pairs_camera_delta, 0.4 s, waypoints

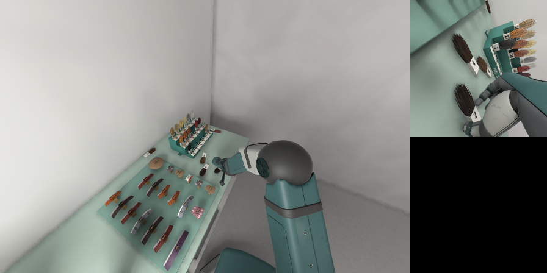R 101 187 858, 35 42 84, -71 -47 53, 22, tips 15 21 124, 15 72 125, 6 44 74. Base. Head 28 42. Camera 727, 0 -74 -67

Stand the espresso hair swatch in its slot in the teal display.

position x=+0 y=+0 z=+1 rotation rx=+0.0 ry=+0.3 rz=+0.0 grip=-8 thumb thumb_x=+1 thumb_y=+5 thumb_z=+0 index index_x=+0 index_y=-5 index_z=+0 middle middle_x=+0 middle_y=+0 middle_z=+0 | base forward=+1 left=+0 turn_left=+0.0
